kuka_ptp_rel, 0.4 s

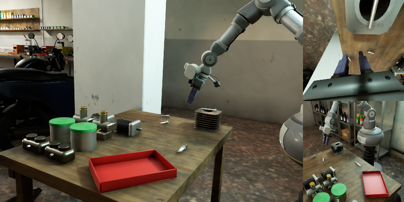R joints 25 43 23 105 -38 17 14, 588 -61 117, 35 2 -94, -17 98 -4, 31. Torso joints 120. Camera 156 1111 356, 48 -86 -20, -87 -49 4

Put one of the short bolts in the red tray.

PTP_REL {A1 5.80, A2 18.01, A3 12.37, A4 -25.31, A5 2.81, A6 15.55, A7 -18.07}
